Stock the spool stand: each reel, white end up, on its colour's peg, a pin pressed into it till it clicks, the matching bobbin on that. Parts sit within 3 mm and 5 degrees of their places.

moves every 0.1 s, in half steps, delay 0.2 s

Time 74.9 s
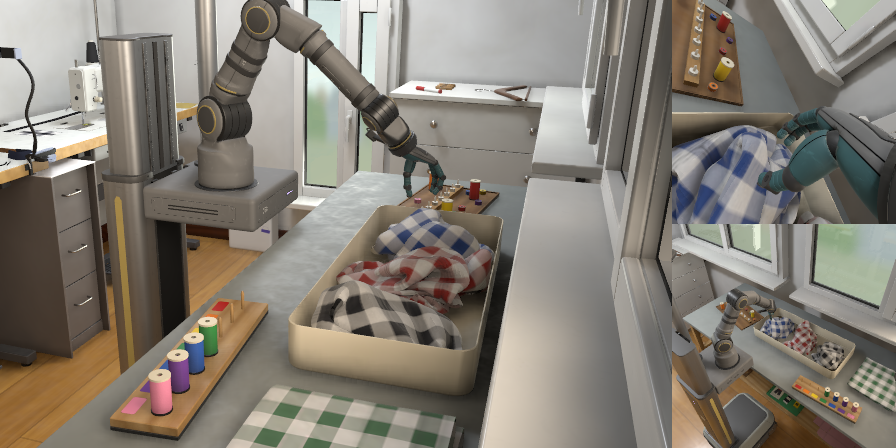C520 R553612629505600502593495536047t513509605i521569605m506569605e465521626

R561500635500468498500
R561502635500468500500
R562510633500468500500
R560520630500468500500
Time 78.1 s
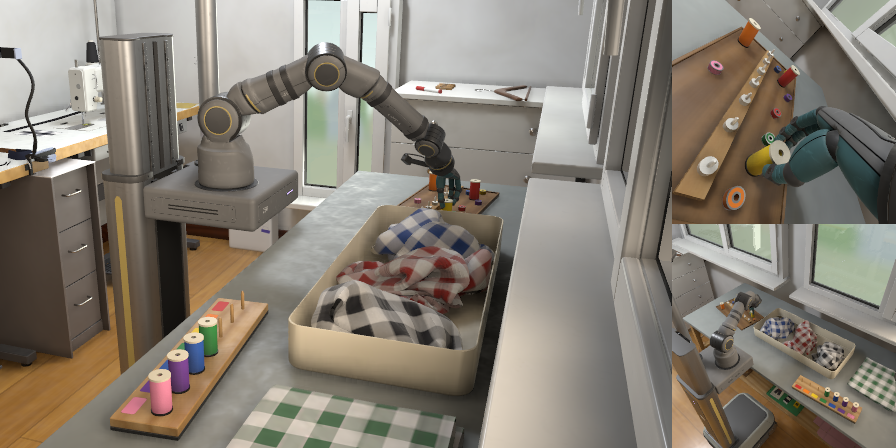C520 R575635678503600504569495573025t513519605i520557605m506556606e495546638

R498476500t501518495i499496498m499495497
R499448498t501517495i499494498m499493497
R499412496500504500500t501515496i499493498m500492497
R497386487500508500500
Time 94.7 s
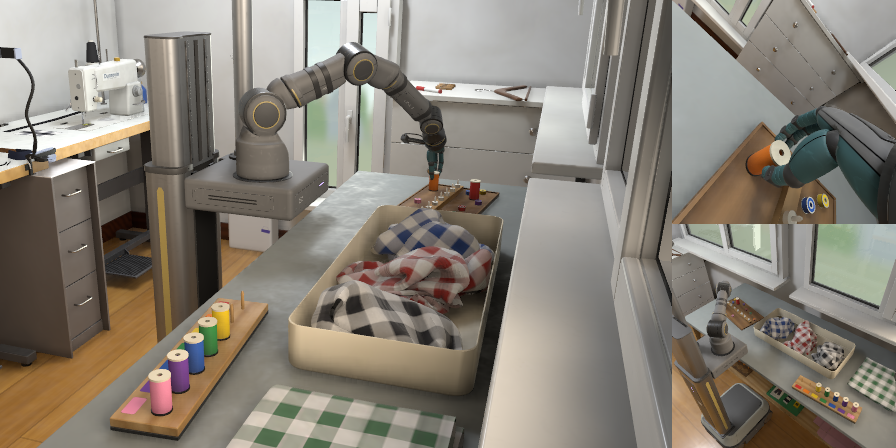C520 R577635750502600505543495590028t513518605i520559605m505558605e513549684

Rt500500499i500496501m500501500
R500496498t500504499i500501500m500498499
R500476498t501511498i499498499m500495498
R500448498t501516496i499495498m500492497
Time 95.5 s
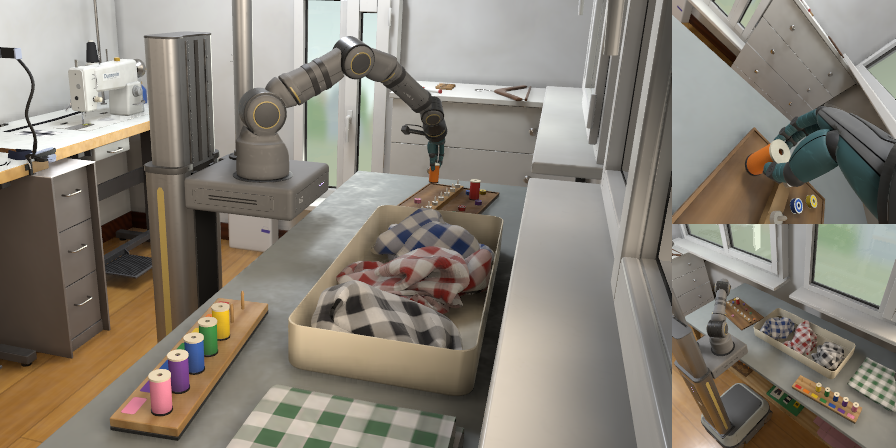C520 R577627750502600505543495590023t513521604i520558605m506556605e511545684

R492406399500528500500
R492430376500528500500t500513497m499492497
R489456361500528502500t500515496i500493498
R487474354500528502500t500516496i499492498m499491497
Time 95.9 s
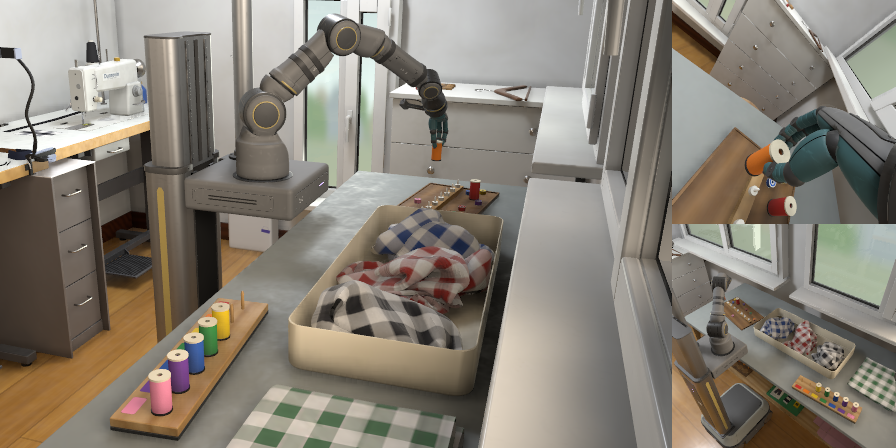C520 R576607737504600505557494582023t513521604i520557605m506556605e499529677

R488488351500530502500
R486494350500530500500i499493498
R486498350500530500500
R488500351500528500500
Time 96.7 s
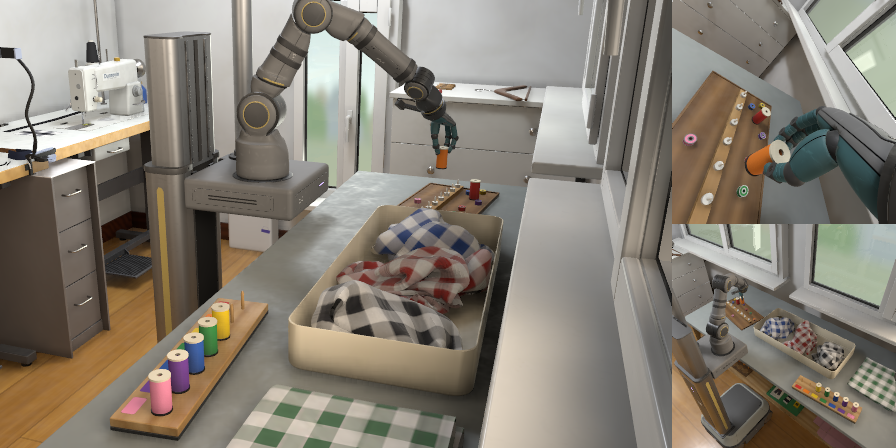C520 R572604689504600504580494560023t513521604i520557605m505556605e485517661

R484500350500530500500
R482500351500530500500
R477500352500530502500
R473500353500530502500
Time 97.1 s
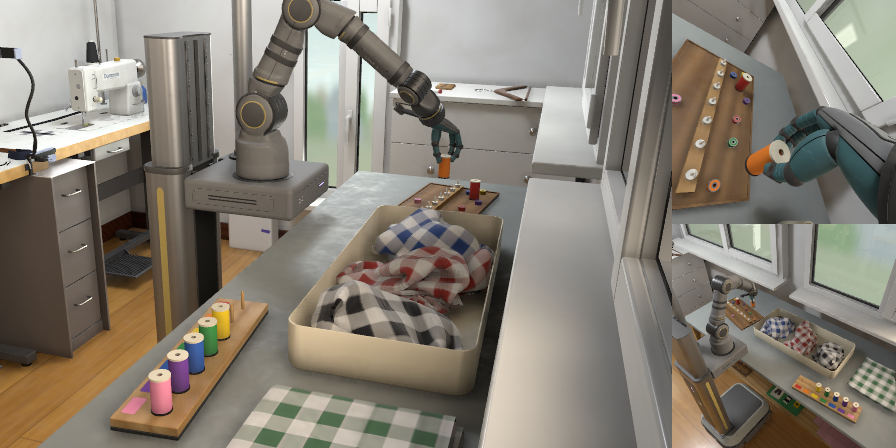C520 R570604664505600503589494545023t513521604i520557605m505556605e481516657

R467500354500528502500
R462500354500528500500
R455500359500530500500
R450500362498530500500
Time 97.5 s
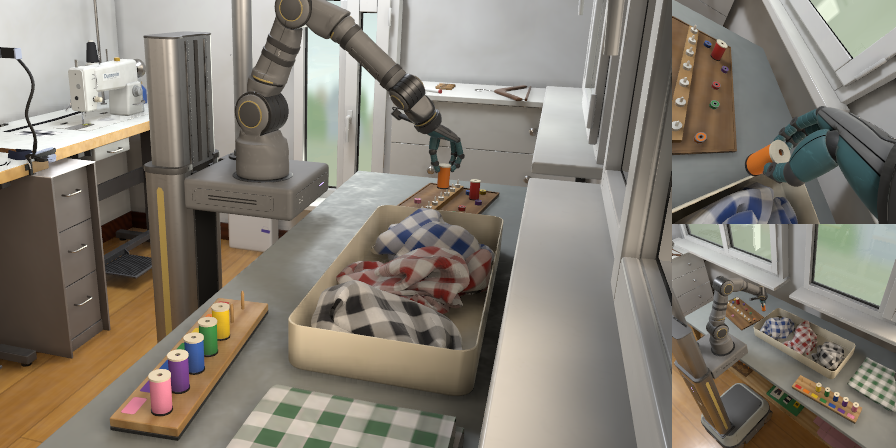C520 R565604641505600502595495530023t513521604i520557605m505556605e478516653

R444500362498530500500
R439500365500530500500
R432500368500530500500
R425500370500530502500
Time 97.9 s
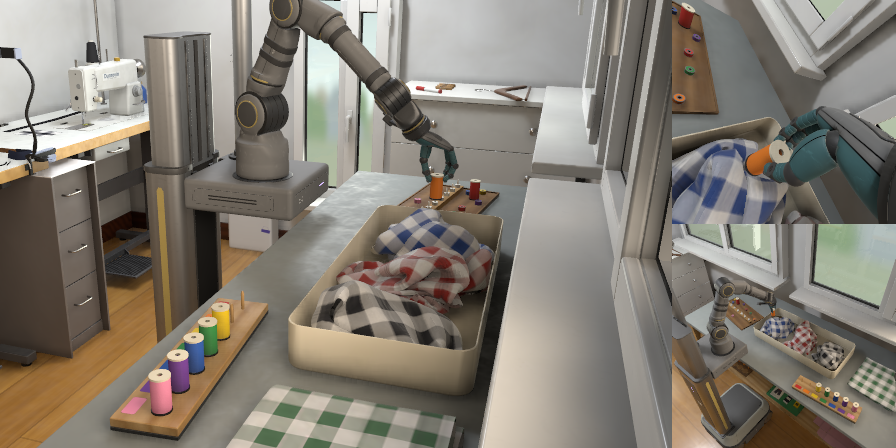C520 R556604618506600501599494513023t513521604i520557605m505556605e476516650

R420500373500530502500
R417500378500528502500
R412500381500528500500
R407500386500530500500
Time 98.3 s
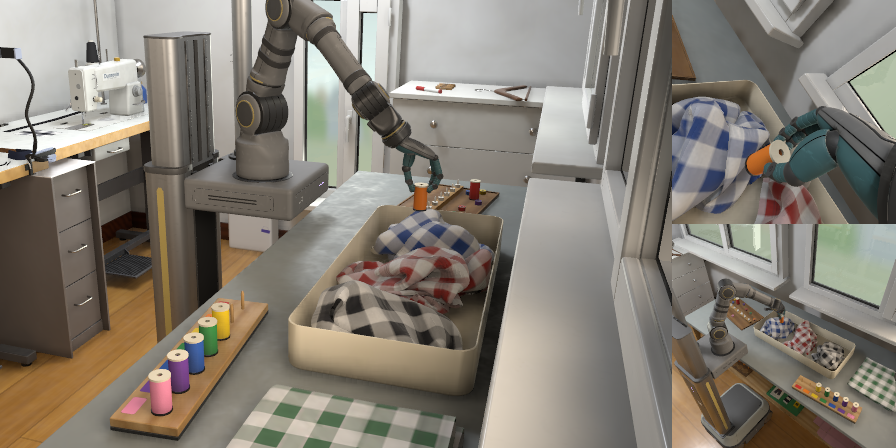C520 R544604597505600500600495497023t513521604i520557605m505556605e474516645

R400500388500530500500
R397500392498530500500
R394500397500530502500
R391500401500530502500
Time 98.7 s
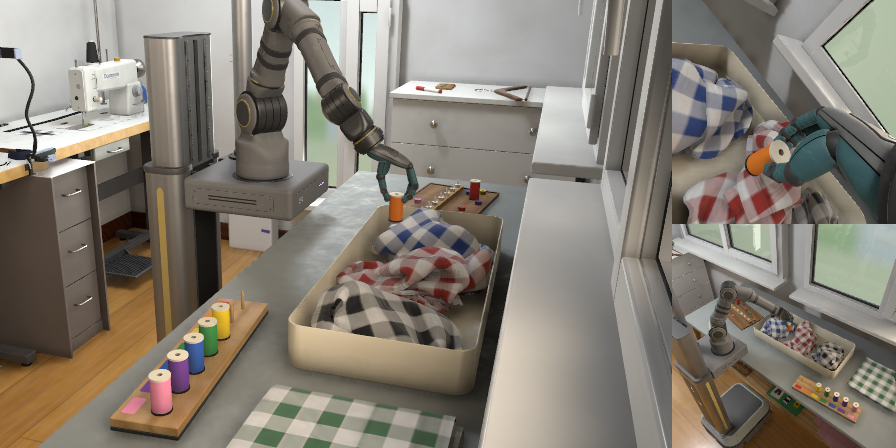C520 R528604579505600500598495480023t513521604i520557605m505556605e472517641

R388500404500530502500
R387500406498528500500
R386500405498528500500
R386500405500530500500
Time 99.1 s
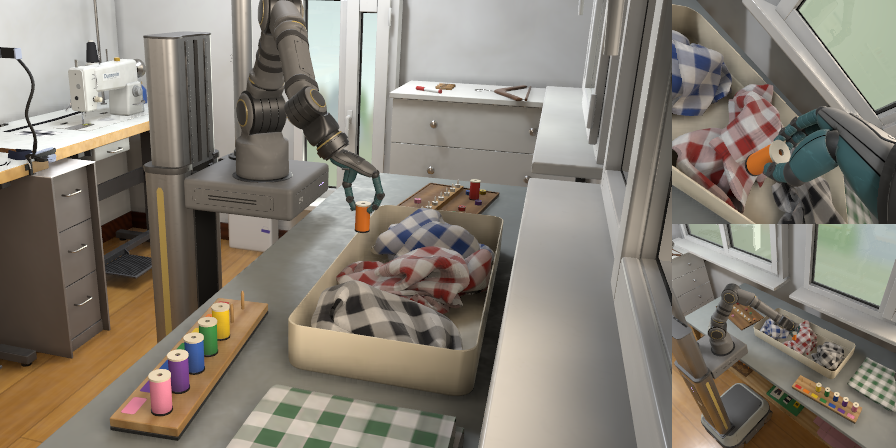C520 R510604562505600499593495464023t513521604i520557605m505556605e469519635

R385500407500530500500
R385500407500530502500
R385500407500530502500
R386502405500530502500
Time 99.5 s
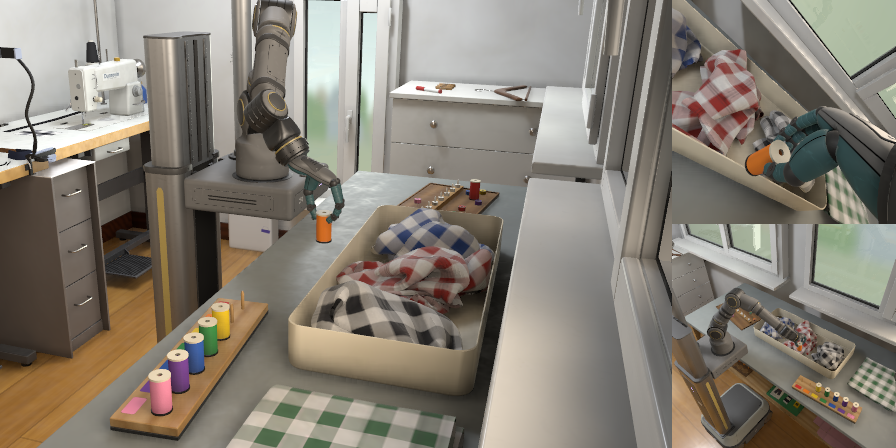C520 R491604547505600498586495449023t513521604i520557605m505556605e467523628

R387508406500530500500
R389516408498530500500e477558436
R392534411498530500500
R401548419498528501500
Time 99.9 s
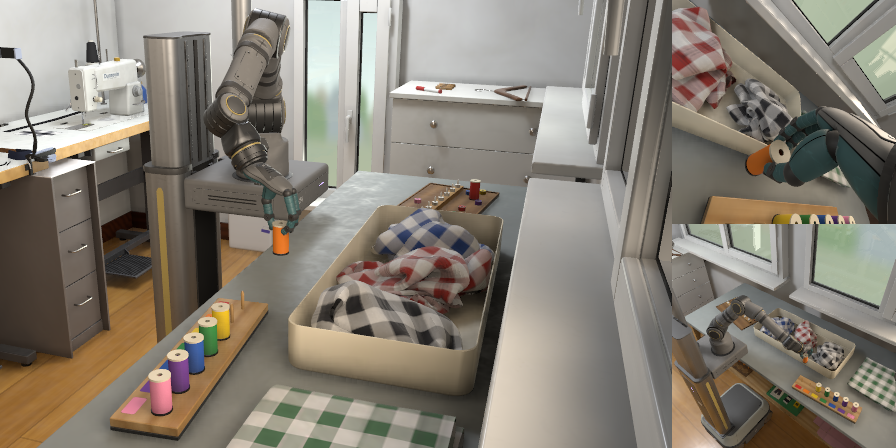C520 R472605531504600498576495435023t513521604i520557605m505556605e463531618

R426562440500522502500
R454564462500516500500
R480548483t499516496m500492497
hold
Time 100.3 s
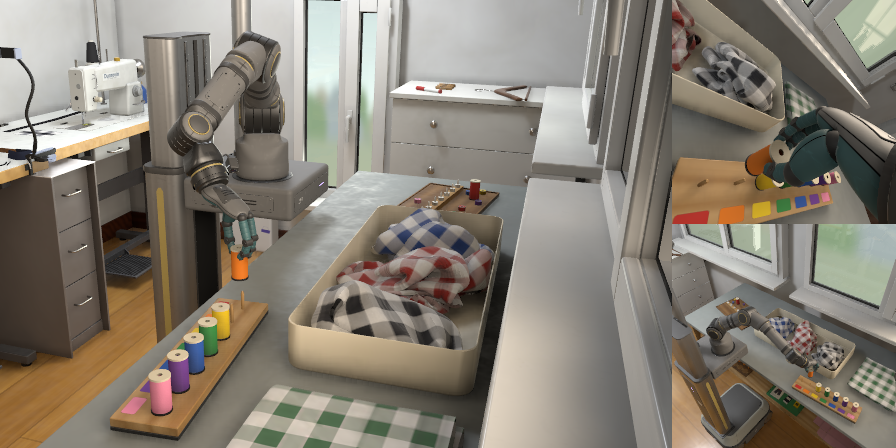C520 R459614520504600497567496426023t513521604i520557605m505556605e459542609

hold
hold
hold
hold
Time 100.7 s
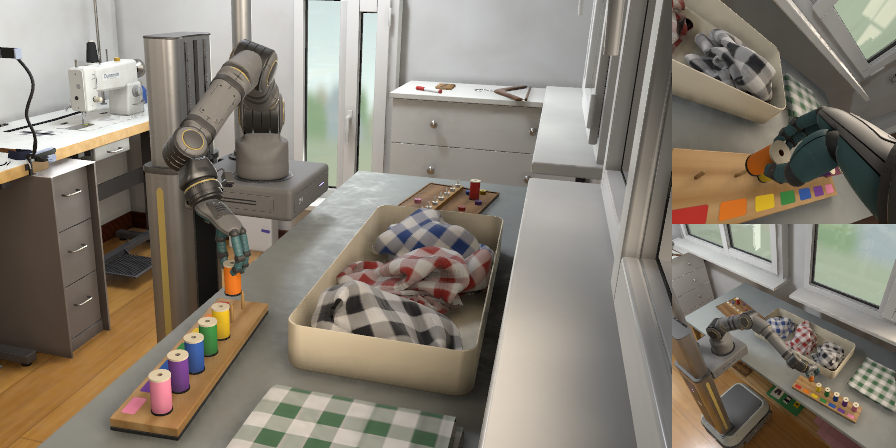C520 R457618519504600497566495425023t511521605i520556605m505556605e458543608

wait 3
Rt502516496i499493498
hold
hold
R500516502
R497530503498500501500
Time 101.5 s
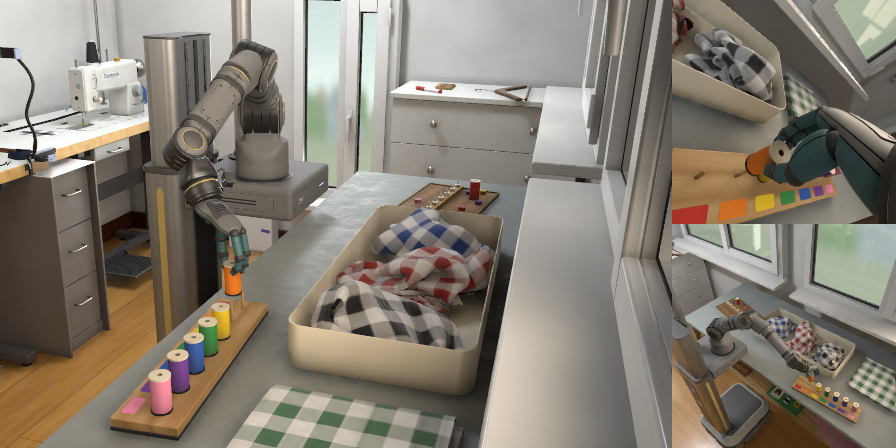C520 R457618519504600497566495425023t512521605i520556605m505556605e458543608

R497542503
R498540501
R500544500500500500500
R502548500
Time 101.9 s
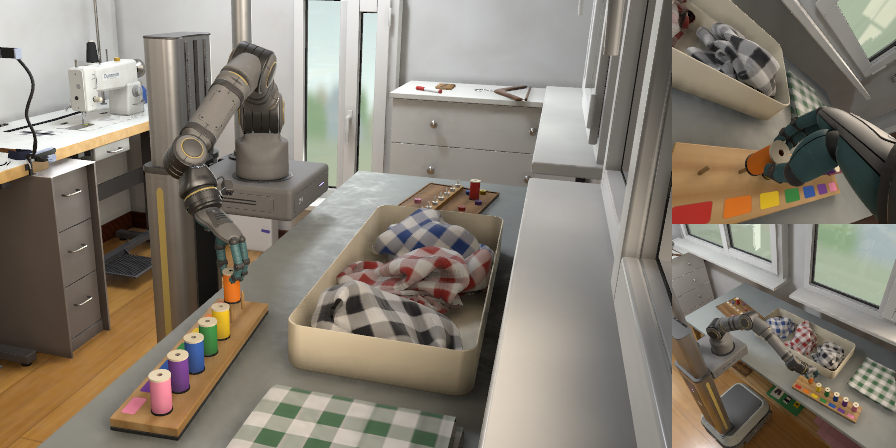C520 R457623520503600496566495425023t512521605i520556605m505556605e457545607

R502548500
R502538500
R502524500
hold
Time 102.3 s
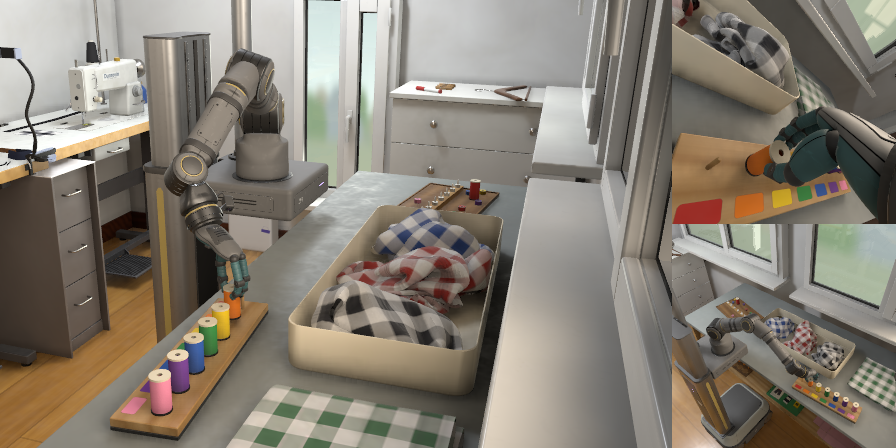C520 R457631520503600496566495425023t512521605i520556605m505556605e456549605

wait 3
R502502500t501512497i499495499m500494498
Rt500504499i500498499m500498499
Rt500499500i500501500m500501500
Rt500499500i500501500m500501500
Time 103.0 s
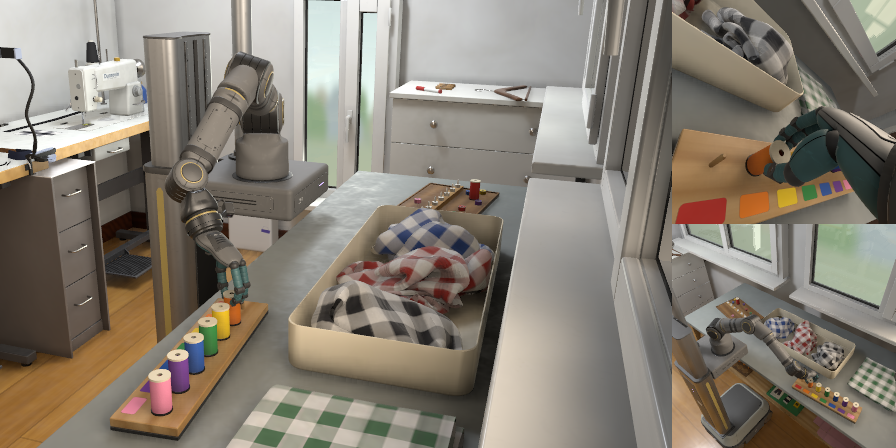C520 R457632520503600496566495425023t512521605i520557605m505556605e456549605

Rt500498500i500502500m500502500
Rt500498500i500503500m500502500
R500500500t500495500i500506500m500507500
R500496500t501491500i500511501m500511500
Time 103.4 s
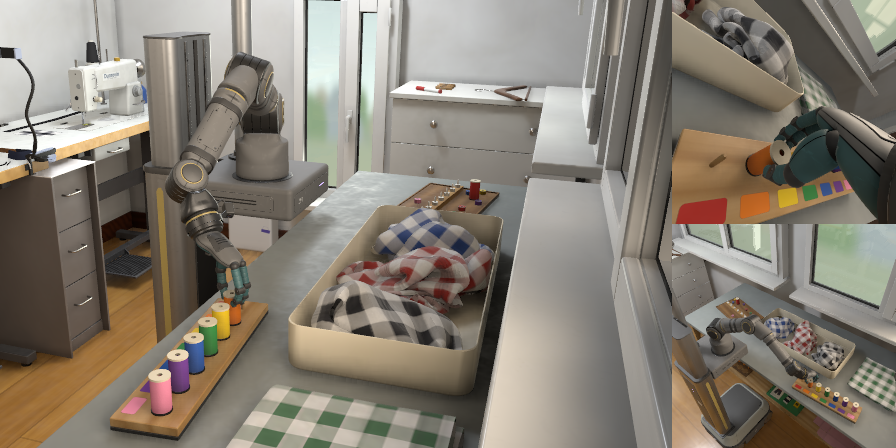C520 R457632520503600496566495425027t512518605i520558605m505558605e456549605

R500474500i500508501
R505446503i500505500
R524418518503496503500t500498500
R547406536507492506500
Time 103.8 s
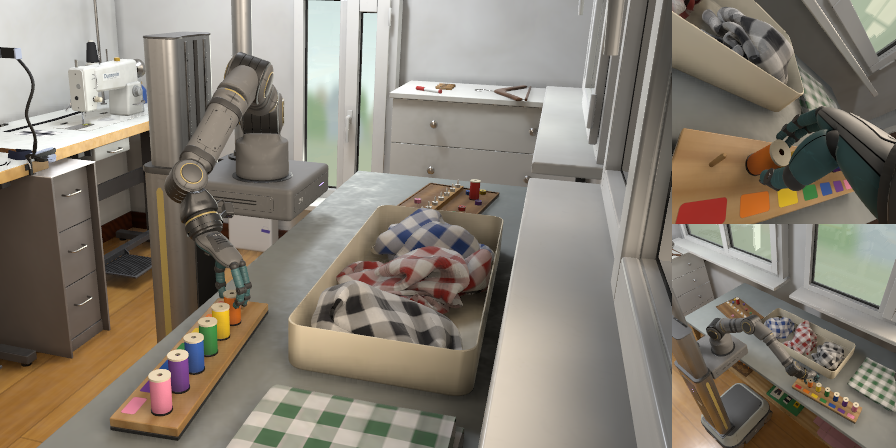C520 R457631520503600496566495425045t513510605i520568606m505568605e457548606

R576418558508488508500
R597438576508486508500
R613462586508486508500
R617478591508486508500e556442565
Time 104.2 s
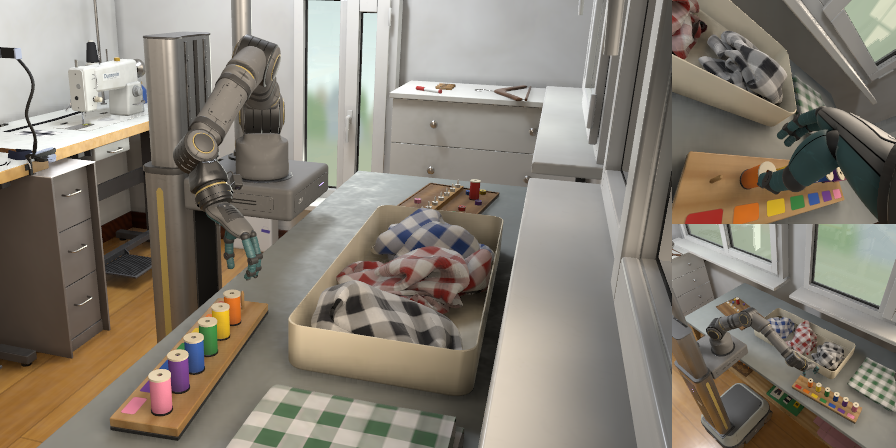C520 R464617526500600499569499427047t513509605i520569605m505569605e463536613

R619490592508486508500
R619496594508488508500
R619498594508488508500
R619500594508488508500
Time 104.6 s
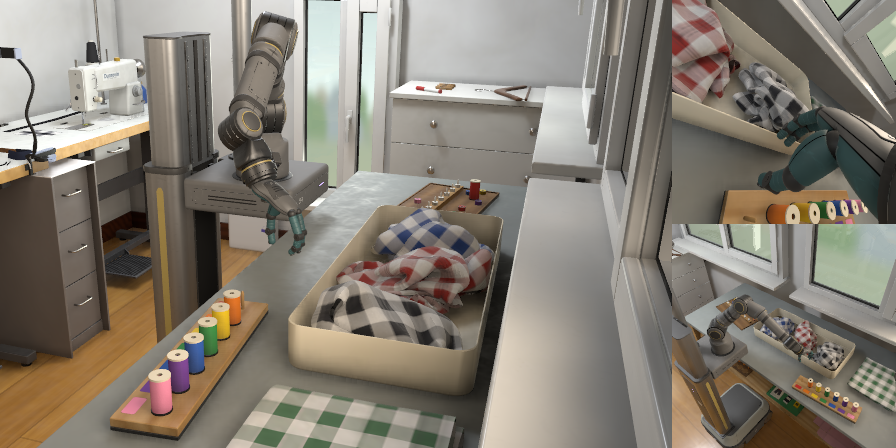C520 R483613540496600503574505433047t513509605i520569605m505569605e471527624

R617500593507486506500
R617500593507486506500
R616500595505486505500
R616500597505486505500
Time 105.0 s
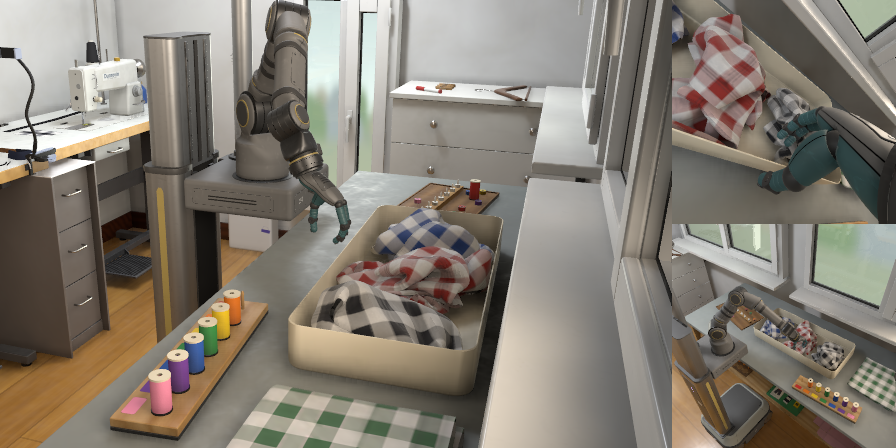C520 R502613556491599506578511439047t513509605i520569605m505569605e476522634

R611500600505486505500
R608500603505486505500
R605500607505488505500
R603500608503488505500
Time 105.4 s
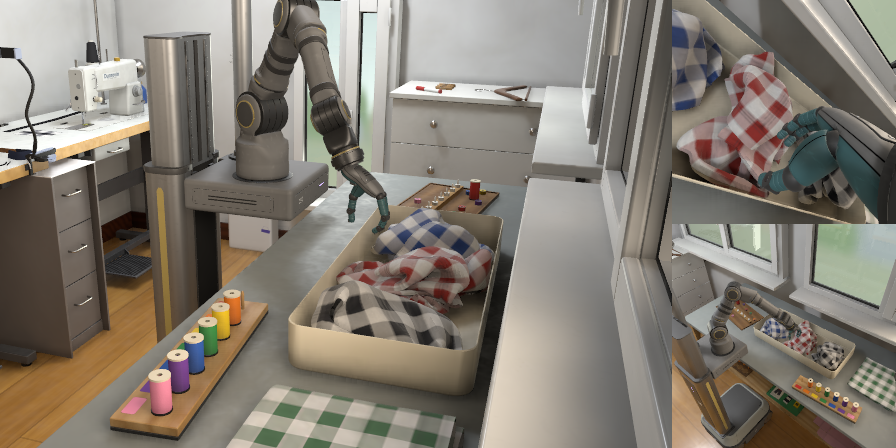C520 R520613572487599508582515445047t513509605i520569605m505569605e480520642

R600500612501486502500
R598500613501486502500
R595500616501486502500
R590502619501488502500
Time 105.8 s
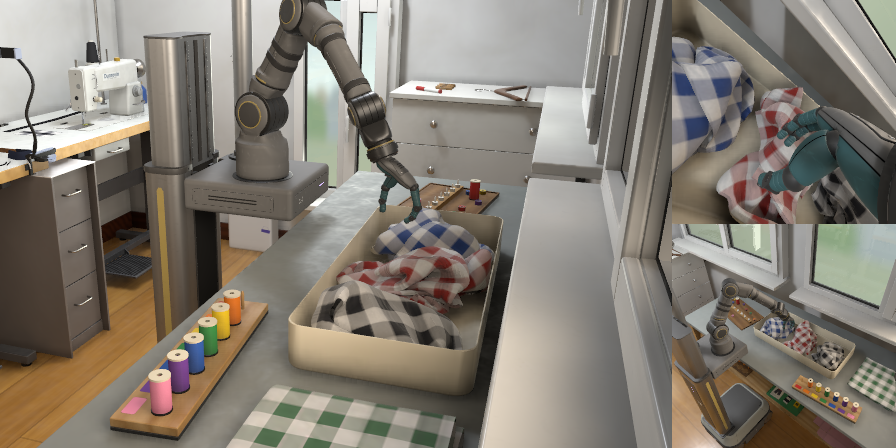C520 R537613590484598508586518452047t513509605i520569605m505569605e483519649

R587500621500486500500
R582500624500488498500e522502551
R580500625500486498500
R577500629500486498500
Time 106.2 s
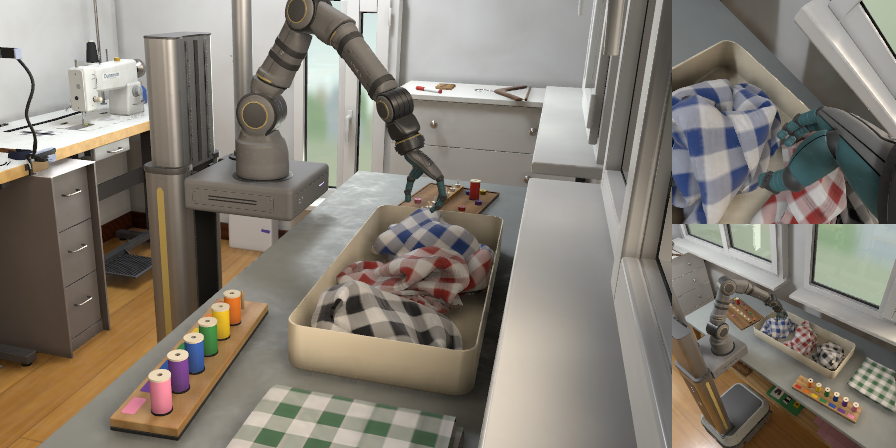C520 R552614610483598507589519458047t513509605i520569605m505569605e486519657

R573500630500486498500
R570500631499486496500
R566500632499488496500
R563500635499488496500
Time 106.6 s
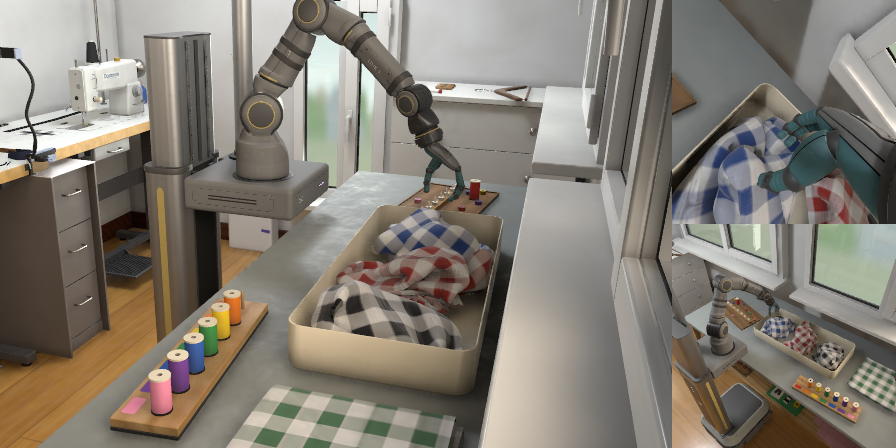C520 R564614631483598506592518465047t513509605i520569605m505569605e489520665

R561500637500488494500
R556500638498486493500
R554500637498486491500
R552500637498486491500
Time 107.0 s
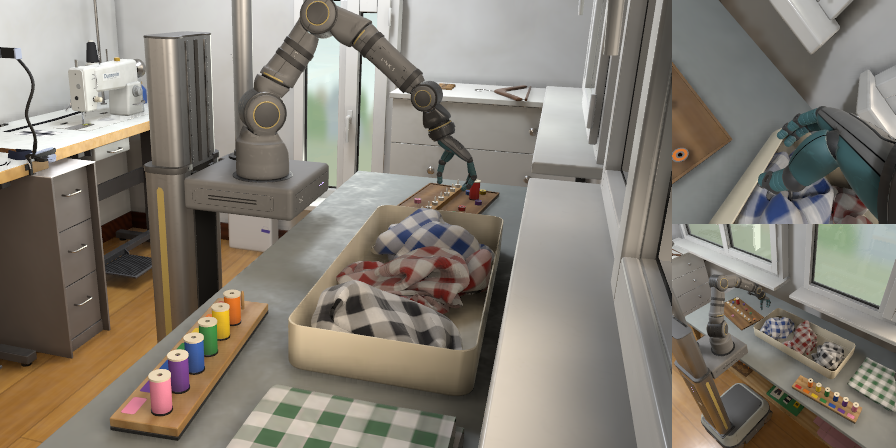C520 R574614653485599504595515472047t513509605i520569605m505569605e492522675

R552500639500486492500
R552500639500486492500
R552500639498486491500
R552500639499488489500
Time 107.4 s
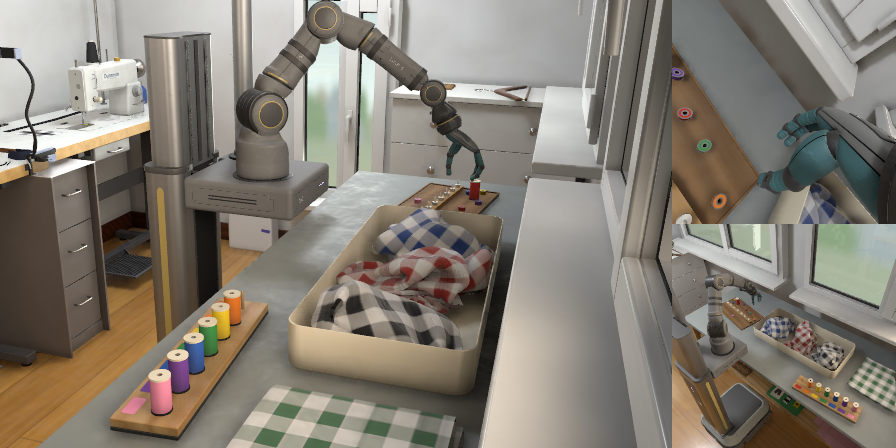C520 R583614675489599502597511479047t513509605i520569605m505569605e495527684

R552502639499488489500e516554568
R552504637499488487500e517562564
R552512637499486487500e520570559
R551522634499486487500e524578551
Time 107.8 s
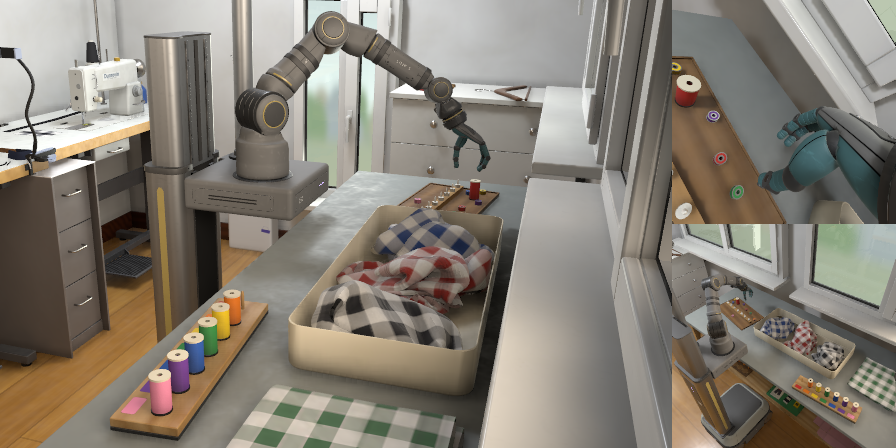C520 R592614698494600500599506486047t513509605i520569605m505569605e497535695

R547544627501486488500e530588547
R540562611501486488500
R530574580500490490500
R519572548502492492500
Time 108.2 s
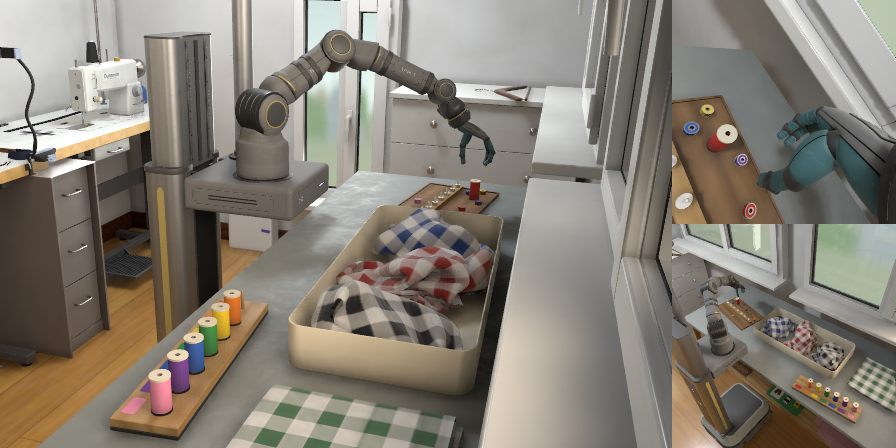C520 R600619720501600499600499493047t513509605i520569605m505569605e502549703

R509552521
hold
R500508500
R499502498500500500500
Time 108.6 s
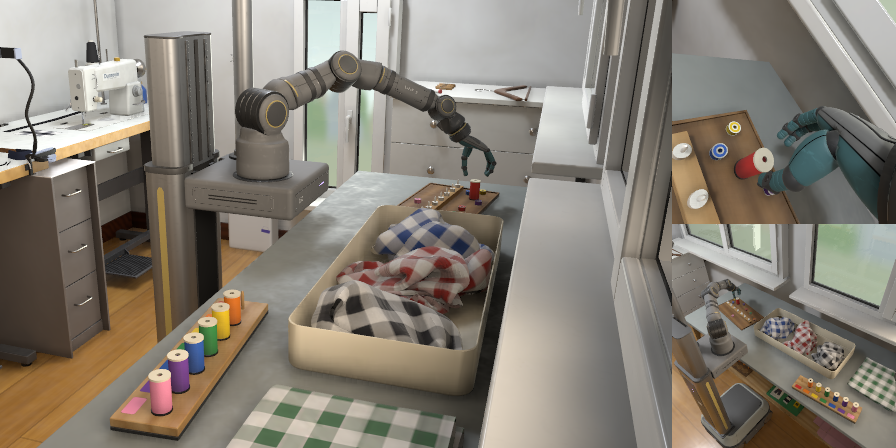C520 R604629729505600499600495498047t513509605i520569605m505569605e504558705

hold
hold
R499510498t500505500i500495500m500495500
R499522498500500498500
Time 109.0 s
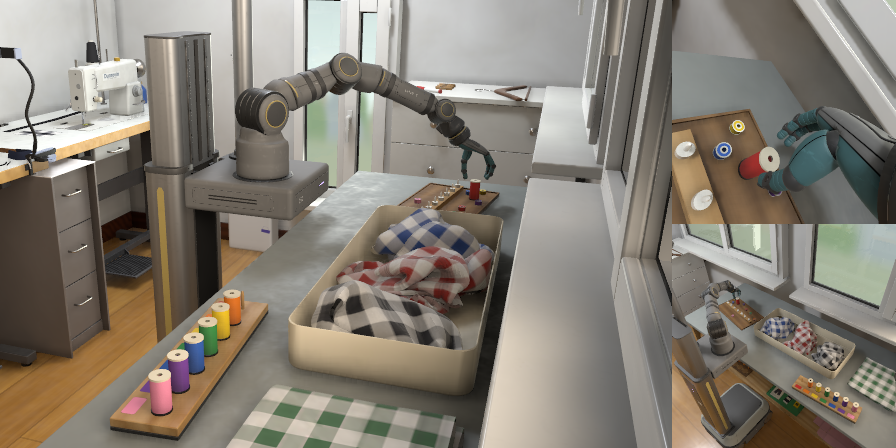C520 R604630729505600499600495498047t513509605i520569605m505569605e504558705

R497530497t500505500i500495500m500495500
R499528498t500505500i500495500m500495500
R499518498t500504500i500495500m500495500
Rt500504500i500495500m500495500
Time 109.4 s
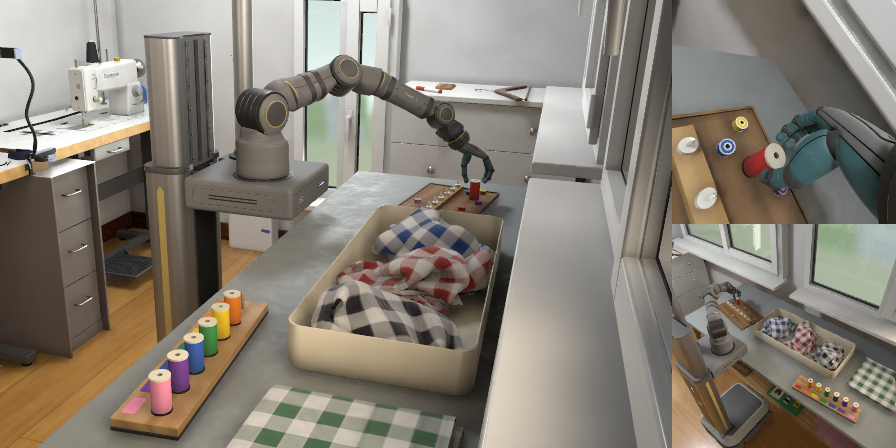C520 R603634729506600500600494498036t513515605i520563605m505563605e504560706

Rt500505500i500495500m500495500
Rt500505500i500495500m500495500
Rt500505500i500495500m500495500
Rt500503499i500499499m500499499
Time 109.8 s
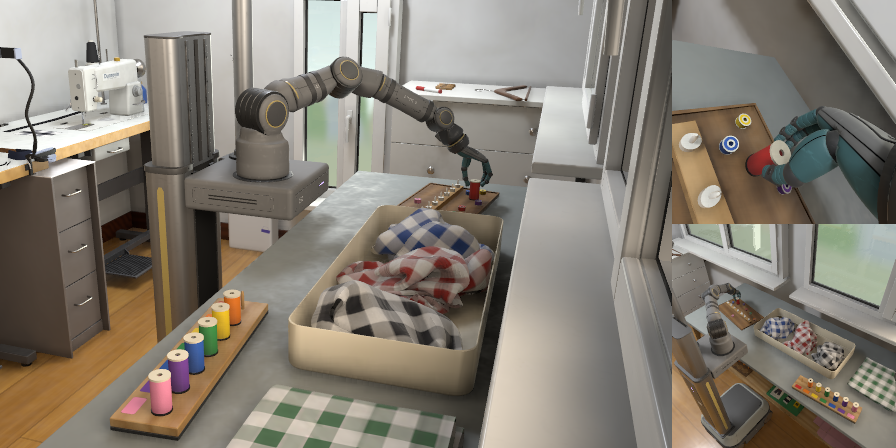C520 R603636729506600500600494498026t513519605i520557605m505557606e505560706

Rt501510498i500497499m500497498
R500496498t501516495i499494498m500494497
R500476498t501517495i499492498m500492497
R500448498t501517495
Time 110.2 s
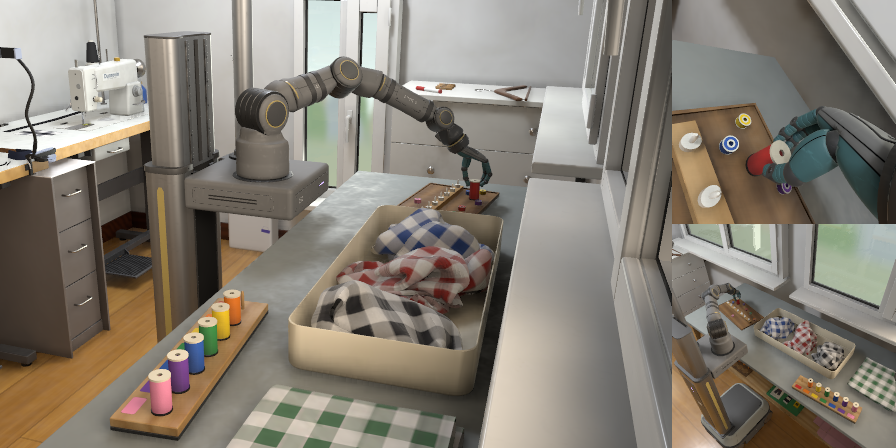C520 R603636729506600499600494498024t513521605i520557605m505557605e505560706

R499410496500502502500t501516496m500491497
R495384488i499492498
R486374464501506504500
R477380436501508504500
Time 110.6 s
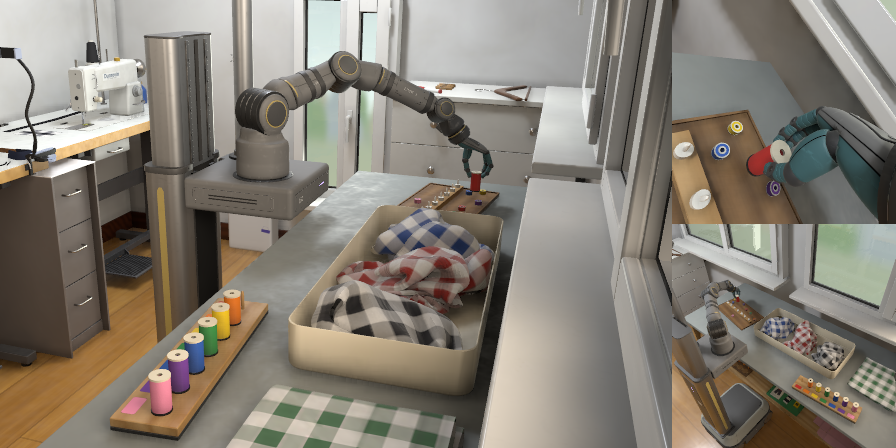C520 R603624729505600499600495497023t513521604i520556605m505557605e503554705

R464404404500510506500
R457430384500510506500
R450456370500510506500
R450474364500510506500
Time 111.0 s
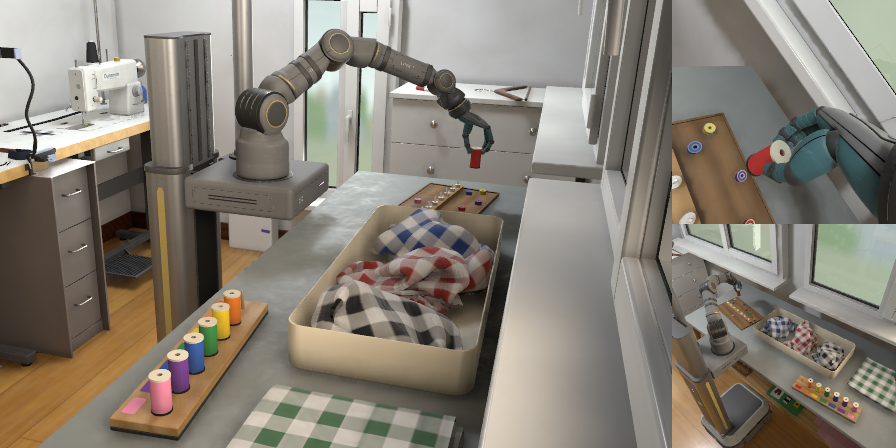C520 R598607716502600500600498493023t513521604i520556605m505556605e497539700

R446488361500510506500
R447494359500510506500
R447498359500512506500
R449498359500512506500
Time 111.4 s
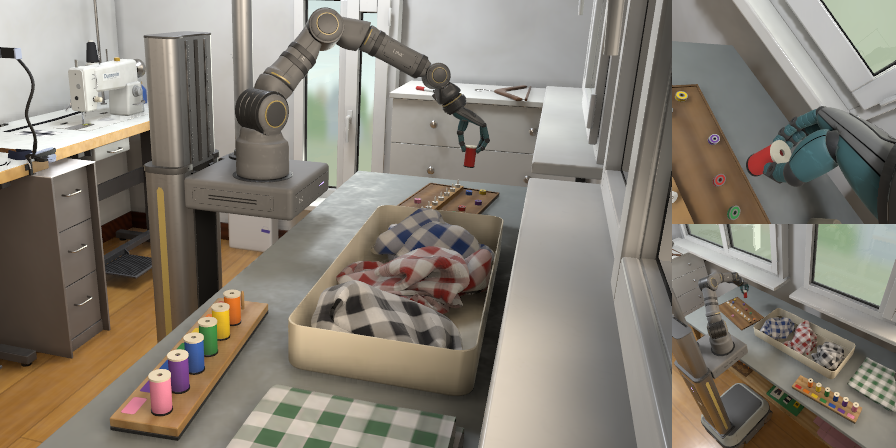C520 R590604694500600500599500487023t513521604i520556605m505556605e491527690

R447500359500510506500e475466444
R449498359500510506500
R447498359499510504500
R446498361499510504500
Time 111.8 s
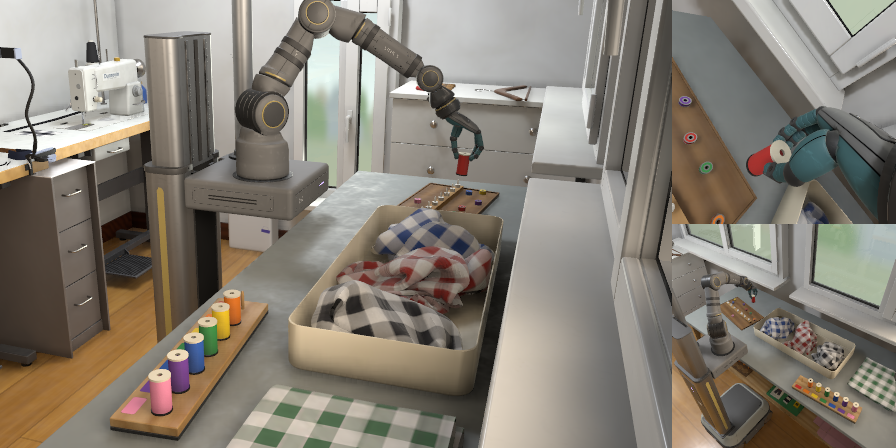C520 R581604671497600501598504481023t513521604i520556605m505556605e487521680

R444500360499510504500
R444500362501510504500
R442500362501510502500
R439500365501510502500
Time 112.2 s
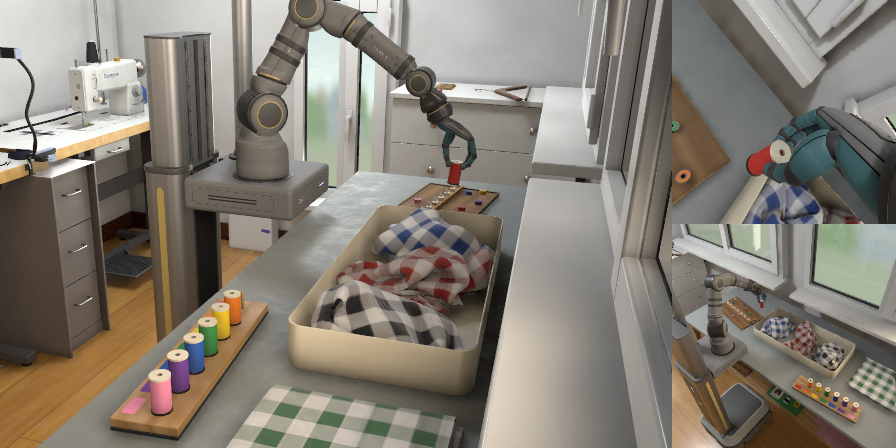C520 R574604651495600501597505476023t513521604i520556605m505556605e484518673

R434500366500510502500
R432498368500510502500
R425500370500510502500
R423498371500510500500
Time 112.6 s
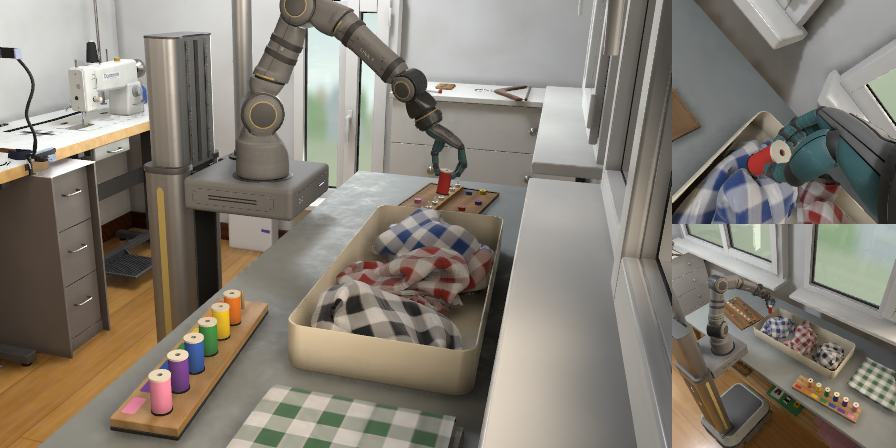C520 R562604627494600502595506470023t513521604i520556605m505556605e480515662

R418500374500510500500
R415500378500512500500
R410500381498512500500
R407500384498510500500
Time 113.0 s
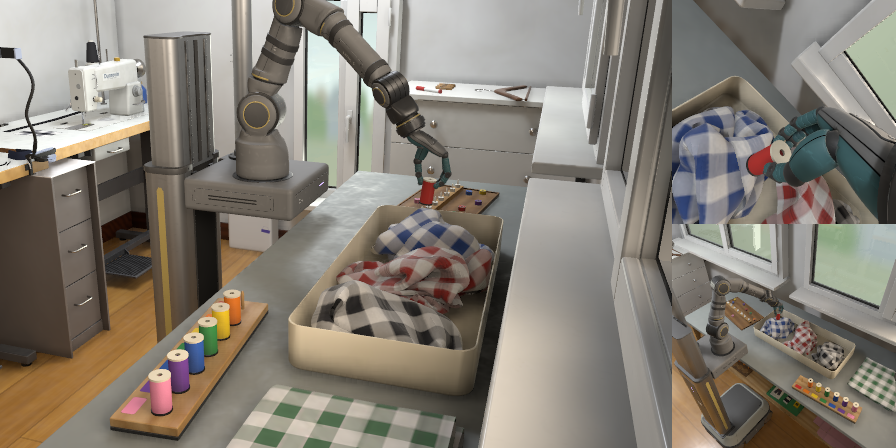C520 R549604606494600503593506465023t513521604i520556605m505556605e477515656

R404500387498510500500
R400500390499510498500
R397500394499510498500
R391500399499510498500e499508465
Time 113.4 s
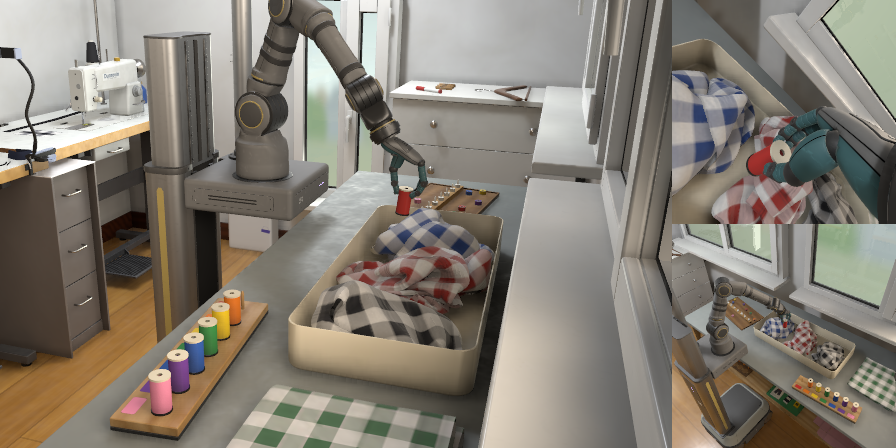C520 R534604587495600502591505459023t513521604i520556605m505556605e475515651

R388498402499510498500e500510465
R385500407499510498500
R380500410497510497500
R377500414497510497500
